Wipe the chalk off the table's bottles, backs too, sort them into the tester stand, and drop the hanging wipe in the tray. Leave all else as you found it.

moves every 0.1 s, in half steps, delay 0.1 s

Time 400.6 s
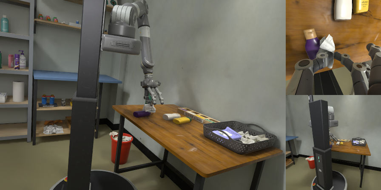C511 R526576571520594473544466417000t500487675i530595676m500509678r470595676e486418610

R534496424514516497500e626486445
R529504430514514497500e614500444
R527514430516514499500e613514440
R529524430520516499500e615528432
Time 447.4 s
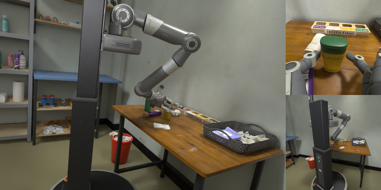C511 R558580577575545548554500416070t500452676i530620661m500546678r470624658e564472524

R502496502480500531500i500503497
R502494504477500534500i500503497
R504494502477500536500i500503497e485370571
R504494502477500536500i500503497
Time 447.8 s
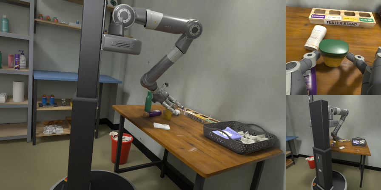C511 R558580578562567540554501416070t500452676i530617663m500546678r470625657e565452535

R504496502477500536500
R504496502477500536500i500505496e470400530
R506496502477500534500
R506496504477500534500
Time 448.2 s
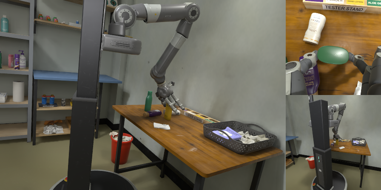C511 R559580578542587528553501415070t500452676i530617664m500546678r470625657e559428545

R506496504477500536500i500505496
R504498504477500536500i500505496
R506498502477500534500
R508498505478500532500
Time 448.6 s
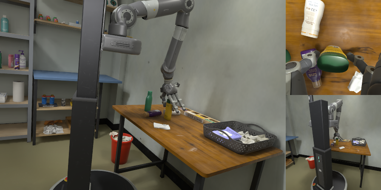C511 R559580578517598513553502415070t500452676i530623658m500546678r470625657e551415555

R508500507480500533500i500502498
R508500507479500535500
R508500503477498534500e473530562
R508502503475498534500e493542538
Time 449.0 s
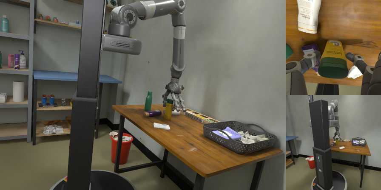C511 R559579579495600500552502414070t500452676i530623659m500546678r470625657e542414572

R508504501475500536500
R506504500475500538500
R506504502475500536500e517580515
R504504504475500536500
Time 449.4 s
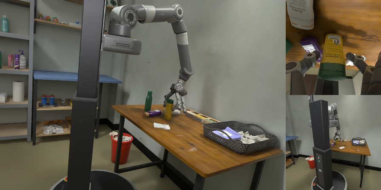C511 R560580579465592480552501415070t500452676i530623659m500546678r470625657e542426579

R504504500477500534500
R502504500484500525500
R500504500491500515500
R500502500495500508500
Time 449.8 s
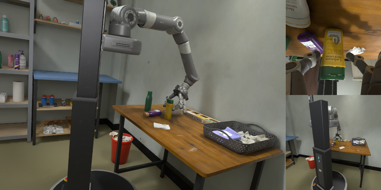C511 R561580580447578468552500414070t500452676i530623659m500546678r470625657e545443580

hold
hold
Rt500502500i500502498m500499500
Rt500505500m500495500
hold
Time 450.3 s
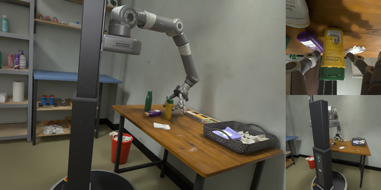C511 R561580580445577467552500414070t500452676i530623659m500546678r470625657e545447580

Rt500505500m500495500
Rt500505500m500495500
Rt500505500m500495500
Rt500505500m500495500
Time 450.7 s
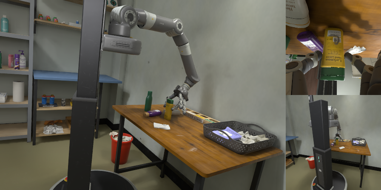C511 R561580580445577467552500414058t500458676i530622659m500539678r470625657e545447580

Rt500501500m500498500
Rt500508498i500500499m500486497r500496504
Rt500516496i500497503m500475493r500493506
Rt500520495i500493505m500470491r500493506
R500494500502500498500i500493506r500492506
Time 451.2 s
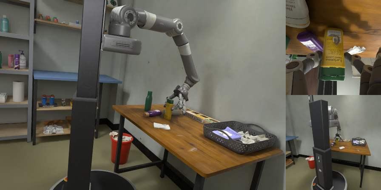C511 R561580580445577467552500414053t500460675i530619662m500537678r470620661e545447580

R500484498504500494500t500520495i500492506m500470491r500492506
R504476498509500485500i500492505r500492506
R508472499514502475500i500493505r500492505
R510474497518502467500i500495503r500492505
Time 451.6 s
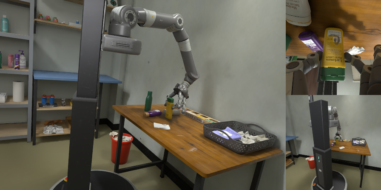C511 R561577579450581470552500414053t500461675i530610668m500537678r470612667e545439580

R510480495523502462500i500495503r500492505
R512490497523502458500i500498501r500492505
R512500497523502458500i500497501
R512508497523502460500
